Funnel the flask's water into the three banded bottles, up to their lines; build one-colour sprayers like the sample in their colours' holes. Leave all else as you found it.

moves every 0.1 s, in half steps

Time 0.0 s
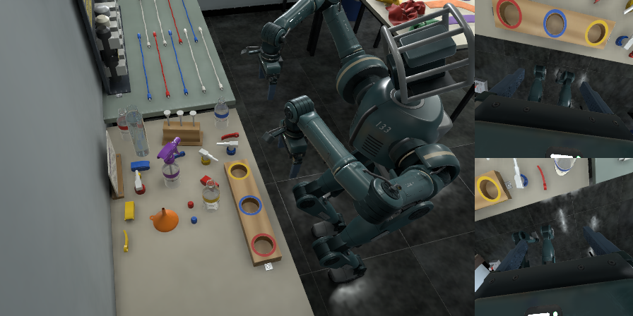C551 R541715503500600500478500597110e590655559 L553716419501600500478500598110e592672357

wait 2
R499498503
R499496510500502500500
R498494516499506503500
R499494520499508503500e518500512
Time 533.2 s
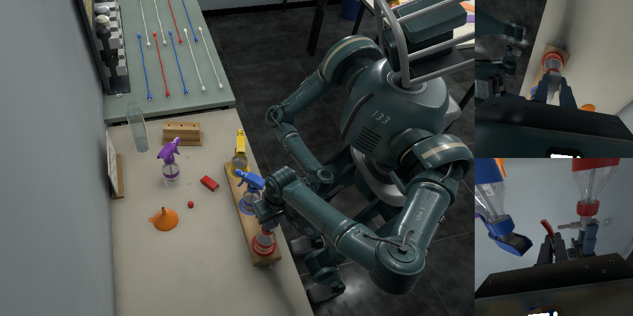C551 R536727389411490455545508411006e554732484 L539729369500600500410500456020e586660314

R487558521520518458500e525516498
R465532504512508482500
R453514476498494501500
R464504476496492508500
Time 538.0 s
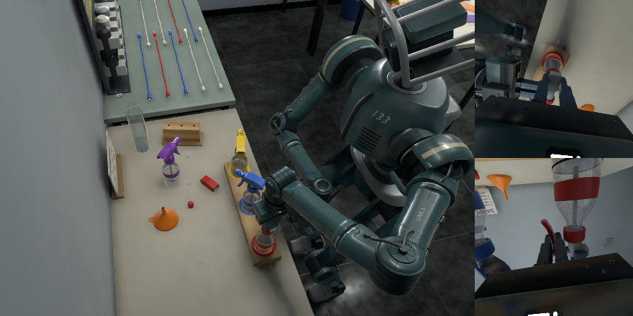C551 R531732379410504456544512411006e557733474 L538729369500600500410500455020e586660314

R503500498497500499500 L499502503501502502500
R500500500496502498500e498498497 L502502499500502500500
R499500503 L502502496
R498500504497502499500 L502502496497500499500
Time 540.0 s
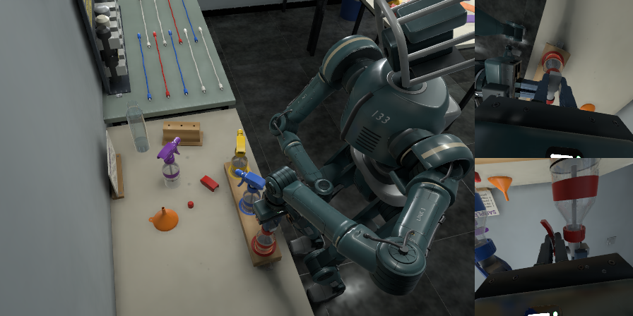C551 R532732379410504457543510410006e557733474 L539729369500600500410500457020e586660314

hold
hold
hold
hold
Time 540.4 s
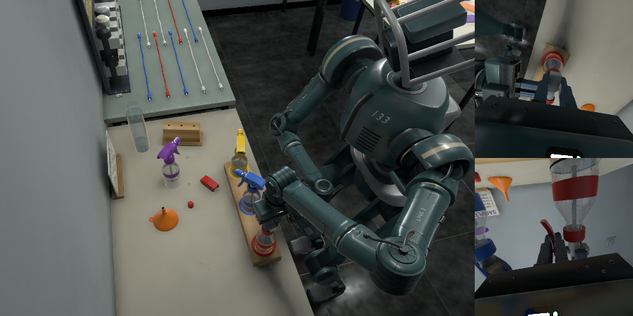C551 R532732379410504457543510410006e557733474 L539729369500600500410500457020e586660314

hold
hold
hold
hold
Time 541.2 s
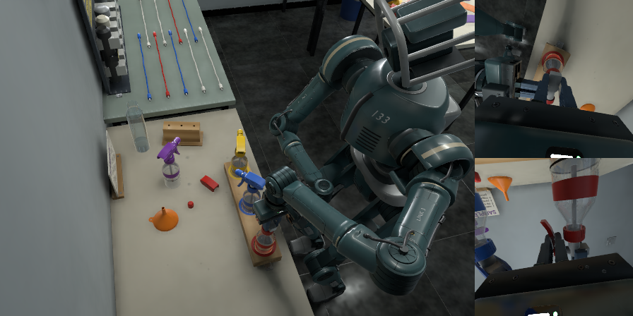C551 R532732379410504457543510410006e557733474 L539729369500600500410500457020e586660314

hold
hold
R498500504499502498510 L501502497
R501500504499502498508
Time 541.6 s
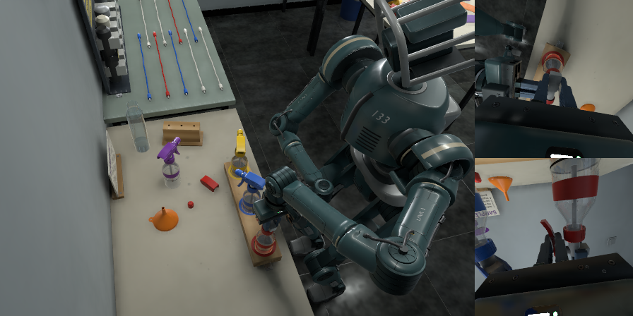C551 R531732379409504458543510410011e557733474 L539729369500600500410500457020e586660314

R514500510 L501502497500500500500
R533498514500498500500
R555494521501494504500e510510515
R568488527501488509500e504506524
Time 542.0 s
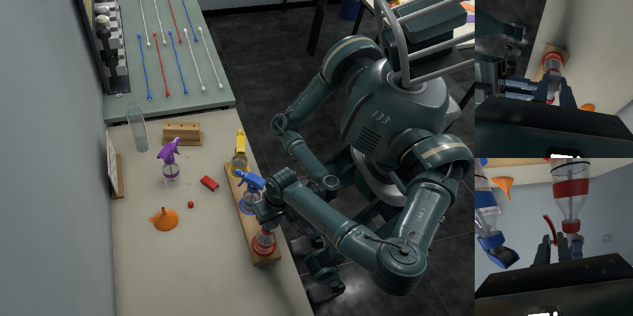C551 R540731383411502455545511411014e559735476 L539729369500600501410500457020e586660313

R563472523505470518500e478490546
R550458514506454527500e450468565
R541452511507444532500e432448572
R540450509506440534500e426432573
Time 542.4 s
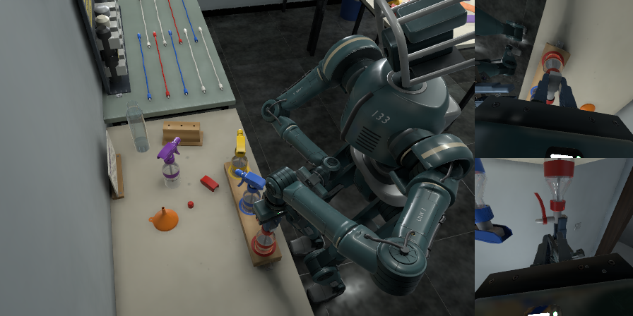C551 R551722386432489428569525432014e550729488 L539729369500600500410500457020e586660313

R542448508507440536500e430420571
R543450510507440536500e436410567
R545450513507440536500e444404564
R541450514506442537500e454402557
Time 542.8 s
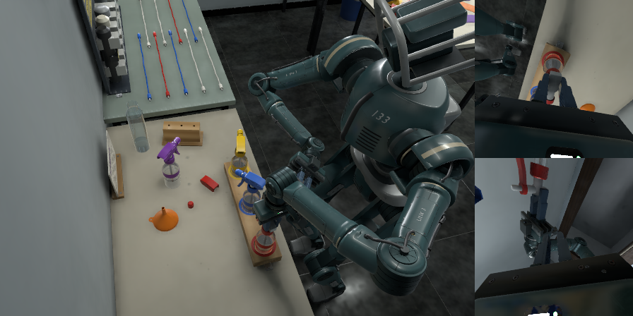C551 R561711389474480406581548467014e537711502 L539729369500600500410500457020e586660313

R514442510498460544500e466416539
R482432505485480553500e477436523
R457420500470500563500e484460506
R447412499459512568500e487474492
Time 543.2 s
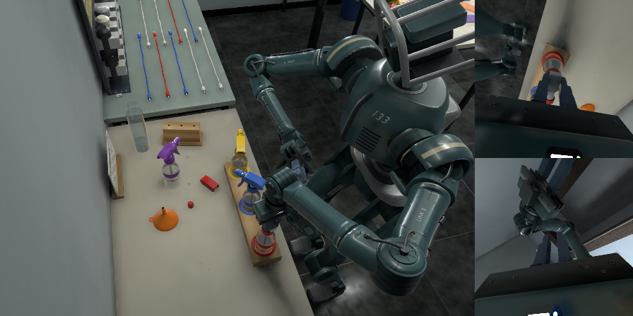C551 R558699390495465407563571469014e531697508 L539729369500600500410500457020e586660313

R459414503455512573500e486474483
R478424507456508575500e484468479
R497440509462502576500e483462478
R511458509467496577500e482456473
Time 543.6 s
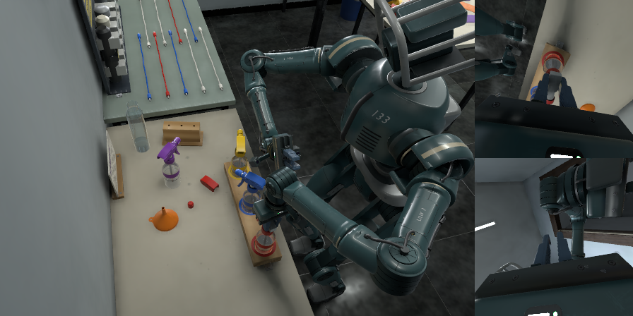C551 R553682392521438424512579439014e528690504 L539729369500600500410500457020e586660313

R520484508476490576500e483450475
R522506504485488578500e485446474
R516532499496488577500e487440473
R508546494503490570500
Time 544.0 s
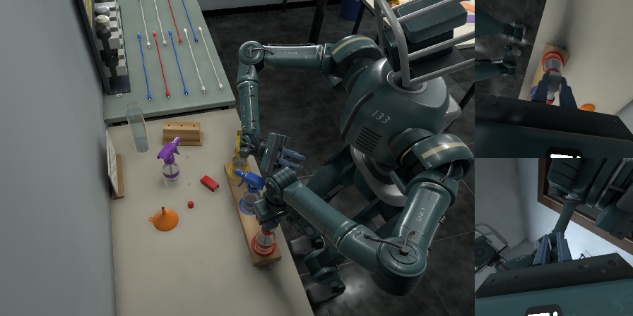C551 R557685393559455433475569432014e524678498 L539729369500600500410500457020e586660313

R501532494503494544500
R501512497502498518500
hold
hold
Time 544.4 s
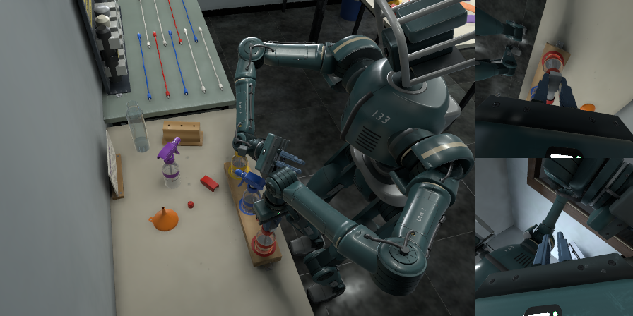C551 R557688392566464434467565432014e524673496 L539729369500600500410500457020e586660313

hold
R487536494511498527500
R472572490521496556500
R452588489529500565500
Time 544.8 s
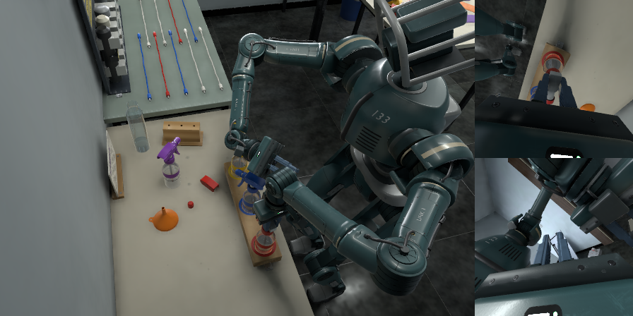C551 R553697391573488432451561437014e524669494 L539729369500600500410500457020e586660313

R434590491534504562500
R417588498537508559500
R403584502541512557500e504460481
R391580510543518553500e504472488
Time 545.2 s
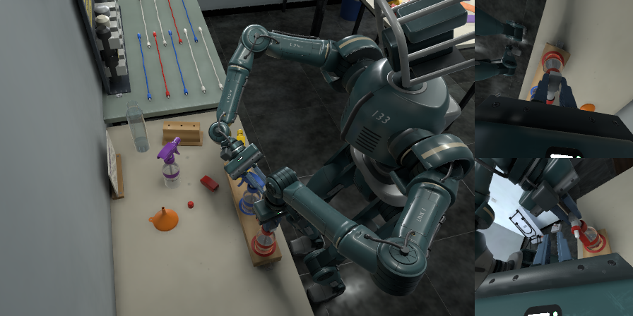C551 R534716390562538431424548457014e524658489 L539729369500600501410500457020e586660313

R380574518544522548500e504478488
R374560527543526543500e504480492
R371548538544530540500e504482495
R371538548543534539500e503482498
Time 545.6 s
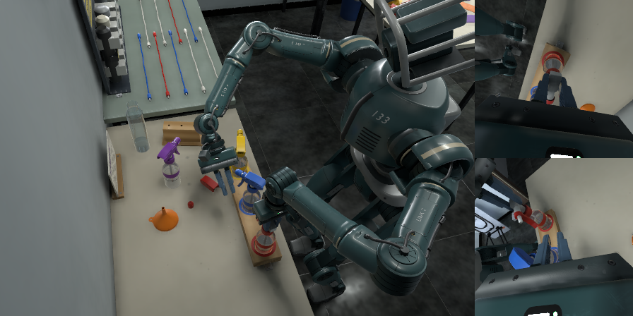C551 R511728396535570438407532483014e525654487 L539729369500600500410500457020e586660313

R371530555541538535500e503484493
R372518561539540534500e503484491
R381518563537538530500e504486481
R414546548527528523500e497512478
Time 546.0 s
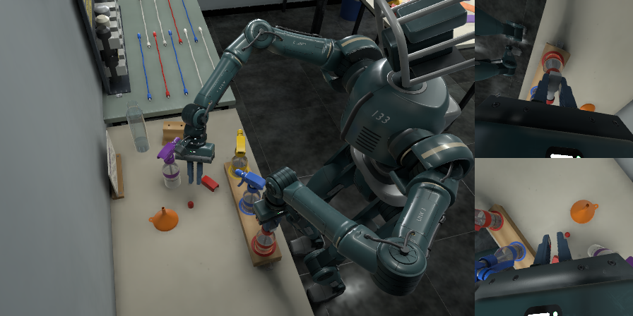C551 R481734409497591459402505519014e526651485 L539729369500600500410500457020e586660313

R452580529516518513500e491542479
R481608515e489564481
R495612503
R501590502501500502500
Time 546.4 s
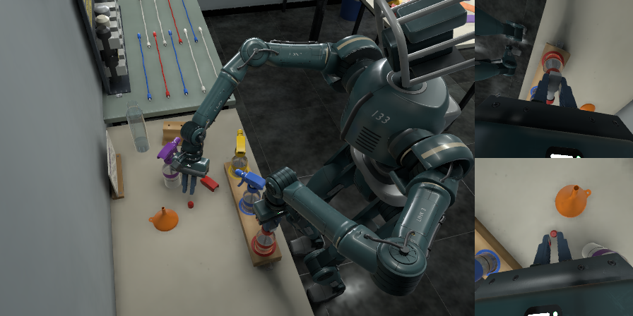C551 R477755411492593463403501524014e524663480 L539729369500600500410500457020e586660313

R503558501
R500526500
hold
R500500500
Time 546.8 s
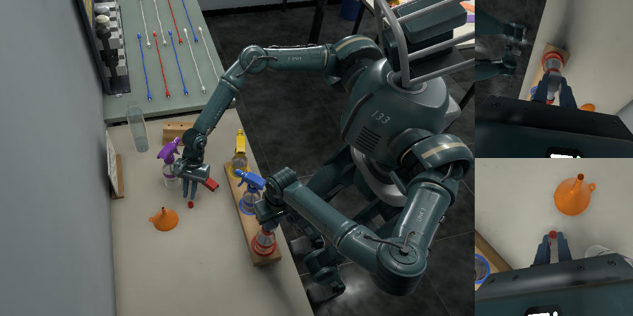C551 R477760412491593464403500524014e523668479 L539729369500600500410500457020e586660313

hold
hold
hold
hold
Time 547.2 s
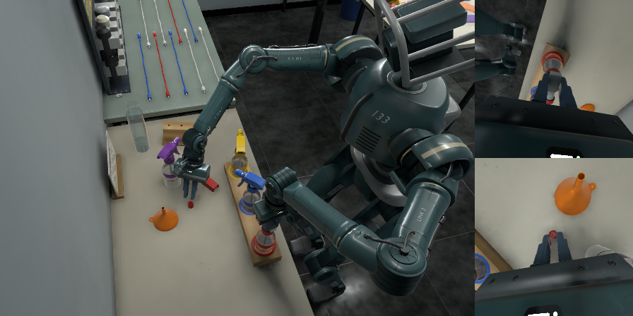C551 R477760412491593464403500524014e523668479 L539729369500600500410500457020e586660313

hold
hold
R500500500500500500524
hold
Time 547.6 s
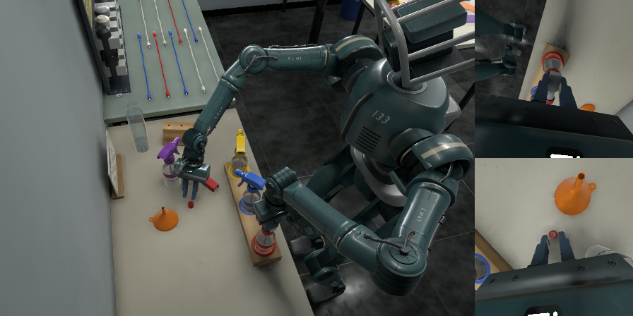C551 R477760412491593464403500524024e523668479 L539729369500600500410500457020e586660313

hold
hold
hold
R502510496
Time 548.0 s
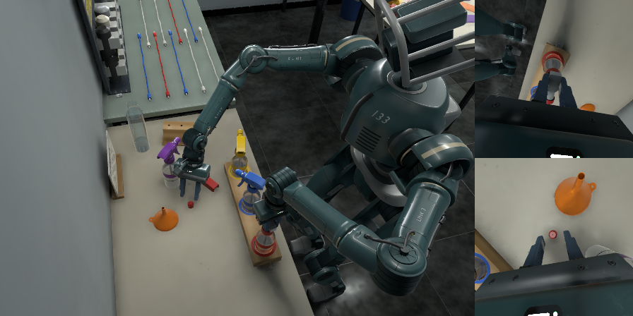C551 R477760412491593464403500524038e523668479 L539729369500600500410500457020e586660313

R504526492
R505540489
R503544491
R500538493
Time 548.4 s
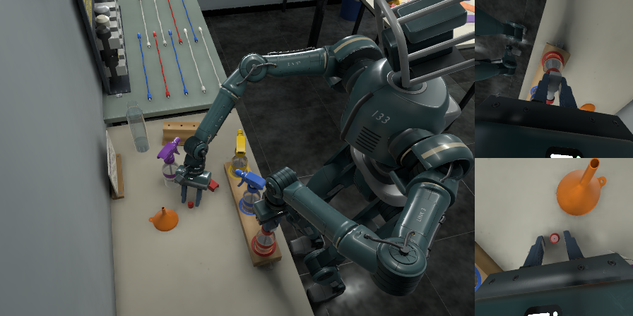C551 R478769410491593464403500524038e524674476 L539729369500600500410500457020e586660313

R498528494
R498516497
R500506500
hold
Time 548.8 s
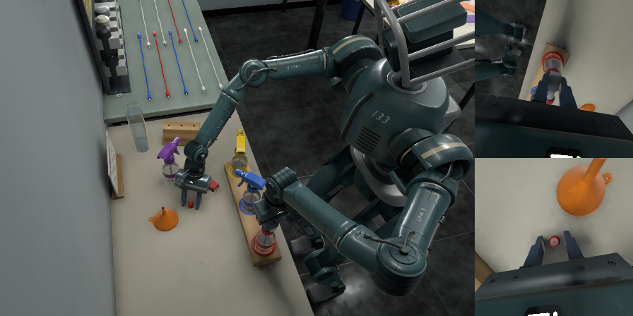C551 R478771409491593464403500524038e524677475 L539729369500600500410500457020e586660313

hold
hold
R500500500500500500462
hold
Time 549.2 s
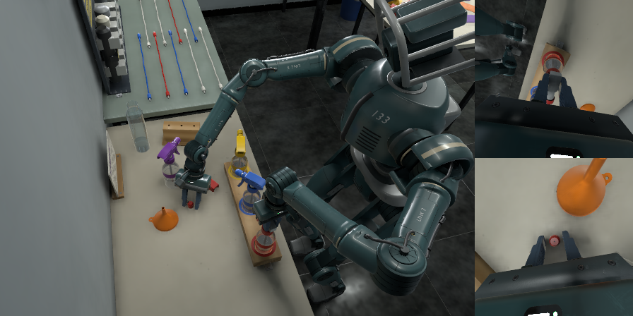C551 R478771409491593464403500524029e524677475 L539729369500600500410500457020e586660313

hold
hold
hold
hold
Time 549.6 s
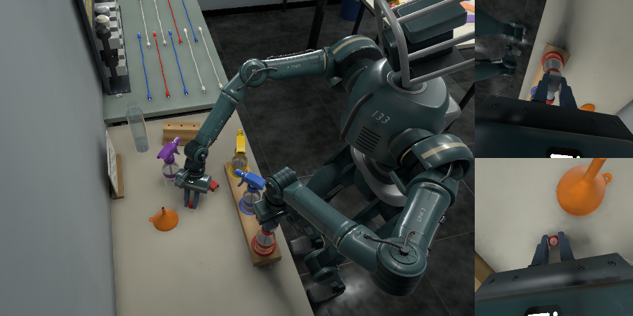C551 R478771409491593464403500524019e524677475 L539729369500600500410500457020e586660313

hold
hold
hold
hold
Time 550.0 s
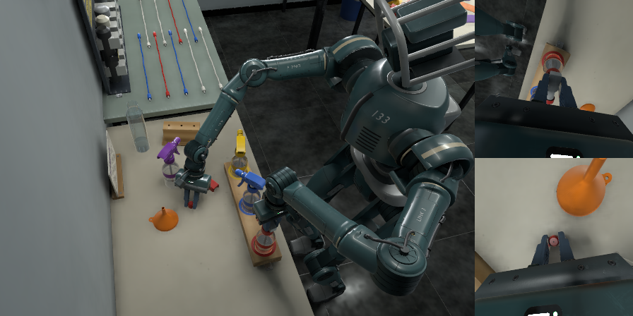C551 R478771409491593464403500524018e524677475 L539729369500600500410500457020e586660313

hold
R500476500 L500502500497484499500
R505452497500494500500 L502502499497470499500e496490505
R520442487497466499500 L503502501500466500500
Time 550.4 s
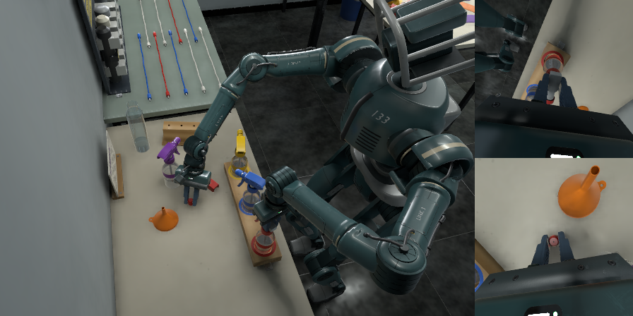C551 R478765409492593463402500520018e524673476 L539729369500600500417500445020e586659314

R542448472494436502500 L504502499499468498500
R552454463486418504500 L503502501499478498500
R560460460480408506500
R561462462473406511500
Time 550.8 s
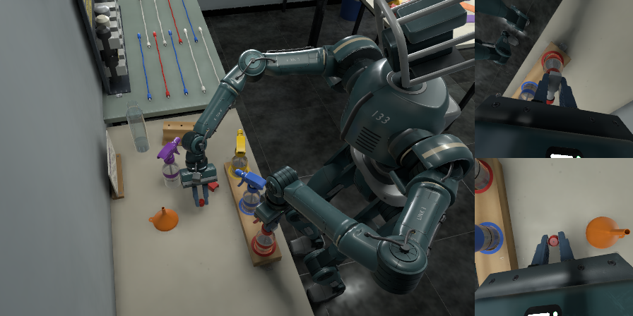C551 R490755401514588454409494460018e523674480 L539729369500600500424500434020e586659314

R562460463467406512500
R562460466463408513500
R558460468458410516500
R557462469452414518500
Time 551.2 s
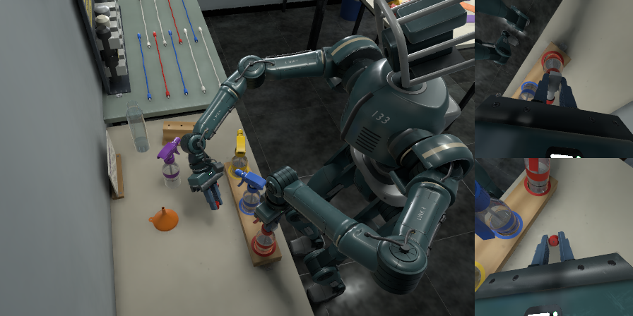C551 R503746394539576448454467417018e524680481 L539729369500600500424500434020e586659314

R556462472445418518500
R554464476440422518500
R550466478437426521500
R547468481430430521500
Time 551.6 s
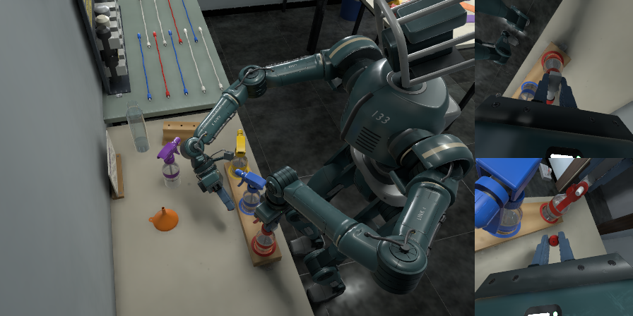C551 R514738389560558445507428431018e525687478 L539729369500600500425500434020e586659314

R545468484427434520500
R542470487422440521500
R538470489420446520500
R536472493418452518500
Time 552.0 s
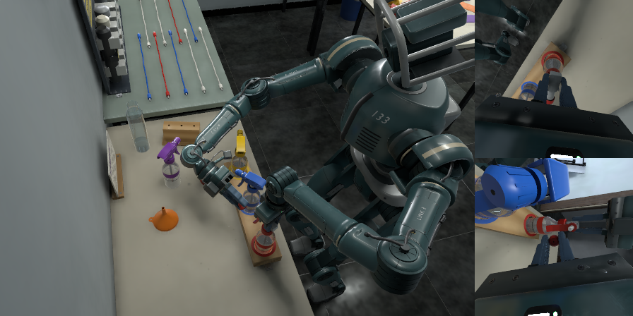C551 R521732387575539446535408482018e528695472 L539729369500600500424500434020e586659314

R530476494422460516500
R521482496438472512500
R515488497460484508500
R507494500481492503500
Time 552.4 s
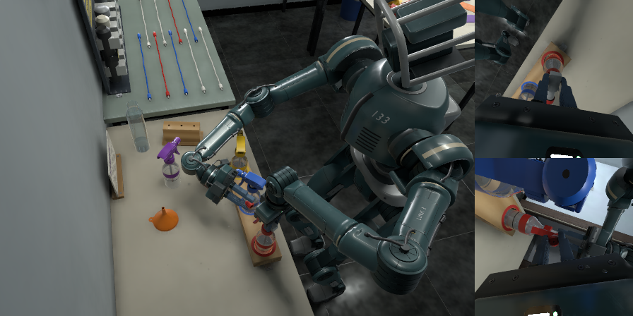C551 R526728387584521450541416534018e531699467 L539729369500600500424500434020e586659314

hold
hold
hold
hold
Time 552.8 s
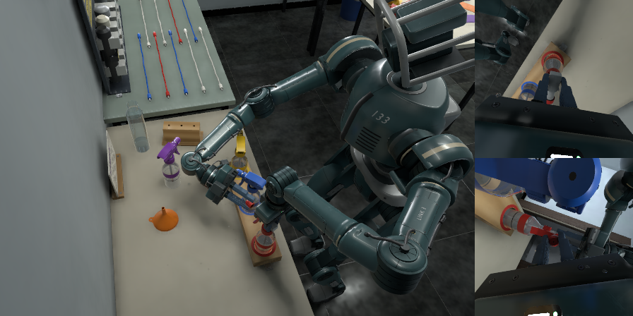C551 R526727387584521451541416535018e531699466 L539729369500600500425500434020e586659314

hold
hold
hold
hold
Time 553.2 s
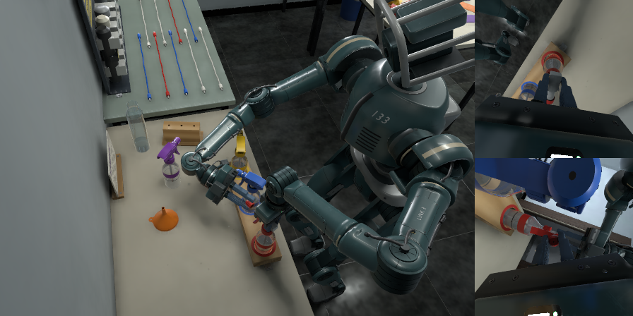C551 R526727387584521451541416535018e531699466 L539729369500600500425500434020e586659314

hold
hold
hold
hold
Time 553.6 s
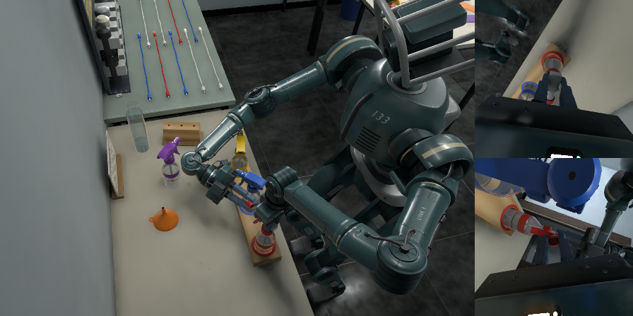C551 R526727387584521450541416535018e531699466 L539729369500600500425500434020e586659314

hold
hold
R501500497499500498500
R502498496
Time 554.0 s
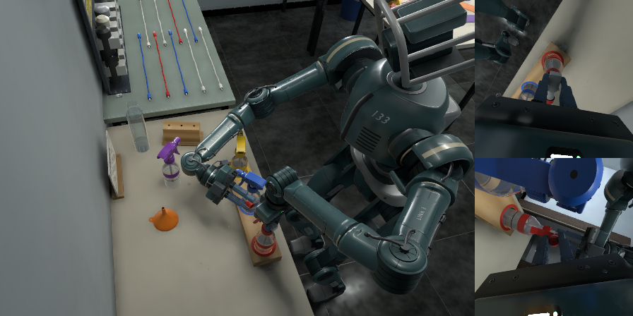C551 R526727387584520450541416535018e532699466 L539729369500600500425500434020e586659314

R504498495497500499500
R503498493496502498500
R508498490
R510498486
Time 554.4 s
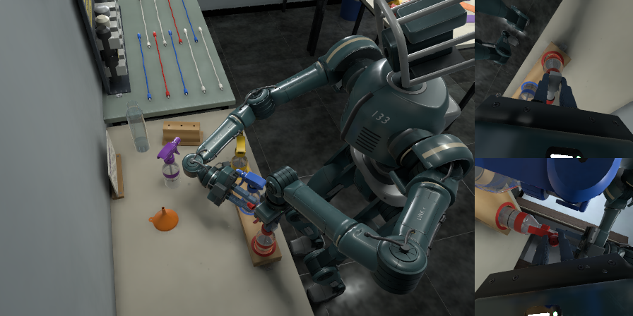C551 R528727385584518449540416537018e532700466 L539729369500600500425500434020e586659314

R512500485
R513500484
R511500488
R508500490
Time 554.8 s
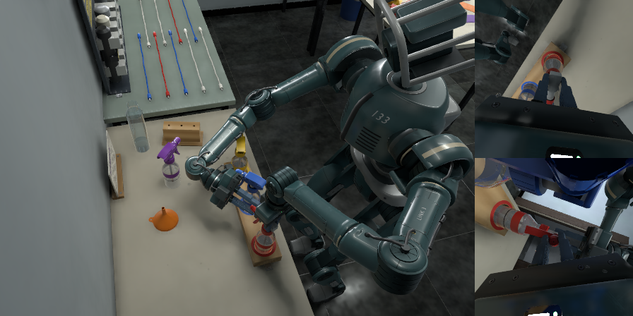C551 R530727382584518449540416536018e532701465 L539729369500600500425500434020e586659314

R506500491
hold
hold
hold
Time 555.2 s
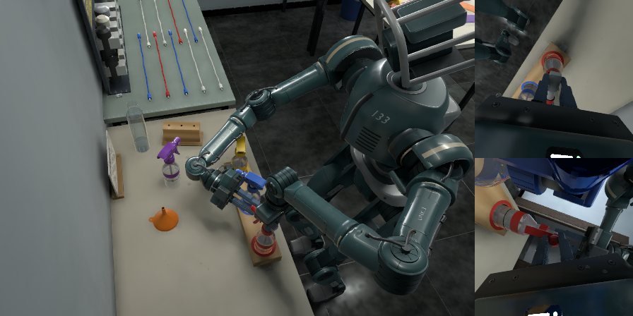C551 R530727382584518449540416536018e532701465 L539729369500600500425500434020e587659313

R506500491 L498502501
R509502489 L498502504
R516502484 L493502507501500502500
R520502479499502498500 L491502511
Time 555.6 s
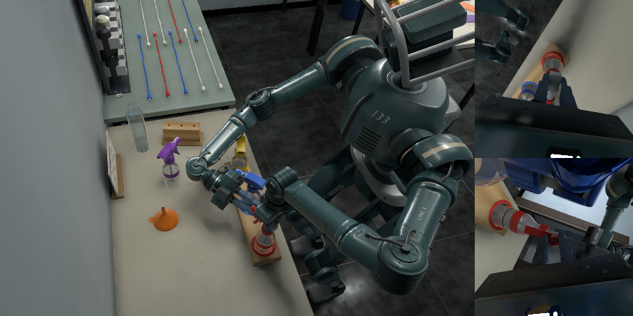C551 R531727382584518449540416536018e532701465 L539729369500600500425500434020e587659313

R527502475 L487502513503500505500
R532504472497500499500 L485502517
R528502474 L484502516506500506500
R528502474
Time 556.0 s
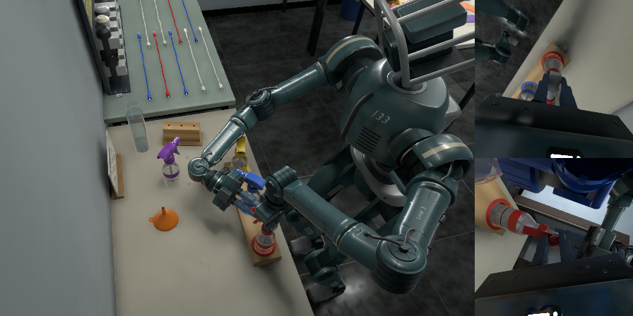C551 R531727380583518448540416536019e533702466 L539729369500600500425500434020e586659314

R526502478 L486502514
R523502480 L489502512503502505500
R517502486 L491502508
R511500491500498500500 L492502506502502503500
